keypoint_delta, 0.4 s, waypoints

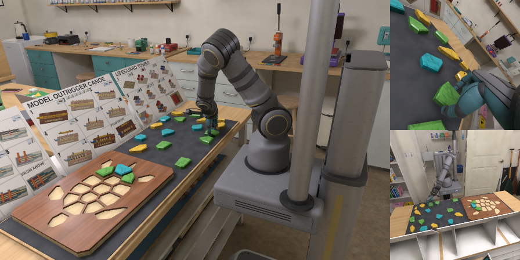R 53 563 1141, 0 100 0, 39 0 92, 26, tips 13 11 104, 12 63 106, 6 37 56. Base. Camera 589, -2 44 90, 100 4 0

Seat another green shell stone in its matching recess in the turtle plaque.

R477460490508499512490499487t501515498i502487497m500500497 B500500500
